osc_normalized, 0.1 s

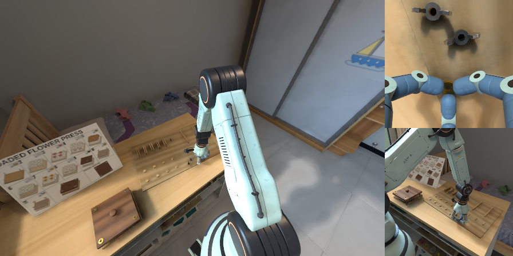R 382 -164 14, -1 1 -100, 62 -79 -1, 12, tips 0 -15 132, 12 7 132, -11 6 132. Base. Camera 37 160 751, 57 -43 -70, -60 -80 0

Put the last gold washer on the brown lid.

[0.019, 0.113, 0.058, 0.000, 0.000, 0.000, 1.00, 0.000, 0.000, 0.000, 0.000, 0.000, 0.000, 0.000, 0.000, 0.000, 0.000, 0.000, 0.000]
